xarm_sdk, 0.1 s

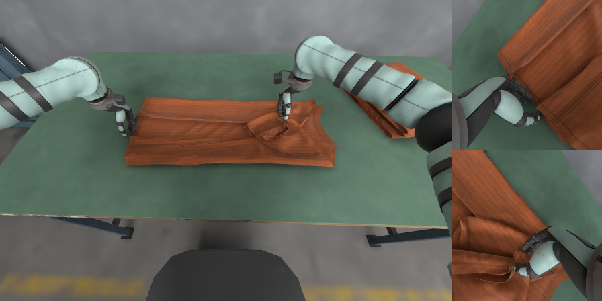R 594 -193 43, -50 0 -87, 87 0 -50, 30, tips 12 18 104, 18 60 105, 3 61 105. L 537 316 29, -47 0 -88, -88 0 47, 30, tips 12 -18 104, 18 -61 105, 3 -60 105. Base. Head 0 45. Camera 188 0 469, 53 0 -85, 0 -100 0
right.set_servo_cartesian([594.0, -193.2, 43.4, -150.0, 0.1, 90.2])
right.set_gripper_position(317)
right.move_thumb(12.5, 18.0, 104.0)
right.move_index(17.7, 60.4, 105.3)
right.move_middle(3.2, 60.8, 104.9)
left.set_servo_cartesian([536.9, 316.4, 29.0, 152.0, -0.3, -90.1])
left.set_gripper_position(314)
left.move_thumb(12.2, -18.3, 104.3)
left.move_index(17.9, -60.9, 105.3)
left.move_middle(3.0, -60.4, 104.9)
base.move(0.0, 0.0, 0.0)
head.move(0.0, 45.0)

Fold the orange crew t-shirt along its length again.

right.set_servo_cartesian([605.6, -192.7, 51.3, -150.1, 0.1, 90.2])
right.move_thumb(12.6, 17.7, 104.1)
right.move_index(17.7, 60.9, 105.3)
right.move_middle(3.2, 60.9, 104.9)
left.set_servo_cartesian([542.2, 328.2, 35.0, 152.0, -0.2, -90.1])
left.set_gripper_position(316)
left.move_thumb(12.3, -18.3, 104.4)
left.move_index(17.9, -60.3, 105.3)
left.move_middle(3.0, -60.5, 104.9)
head.move(0.1, 44.9)
